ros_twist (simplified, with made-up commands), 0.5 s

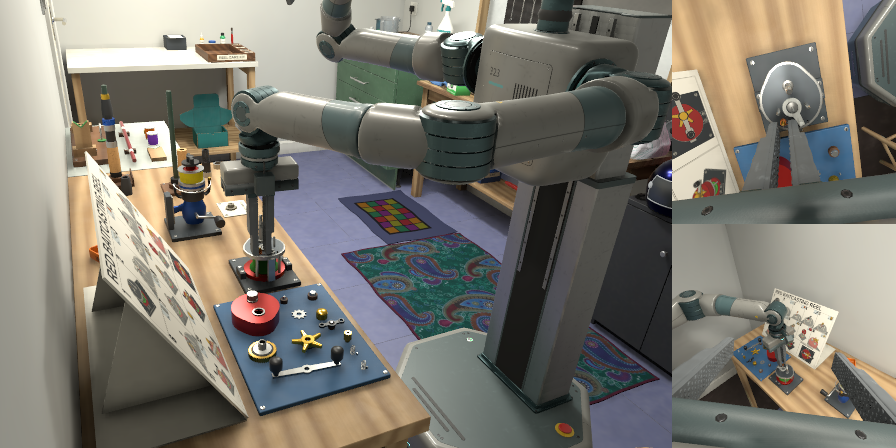R 458 -267 497, 62 66 -42, 65 -73 -20, 128. L 682 15 79, 0 -1 -100, -100 8 0, 12. Base. Camera 952 870 575, -40 -80 -45, -91 42 5

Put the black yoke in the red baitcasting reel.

right_twist: {linear: {x: 0.000, y: 0.001, z: 0.000}, angular: {x: 0.00, y: 0.00, z: 0.00}}
right_gripper: {position: 0.128}
left_twist: {linear: {x: -0.031, y: 0.110, z: 0.020}, angular: {x: -0.38, y: -0.07, z: 0.91}}
left_gripper: {position: 0.034}
cmd_vel: {linear: {x: 0.000, y: 0.000}, angular: {z: 0.000}}
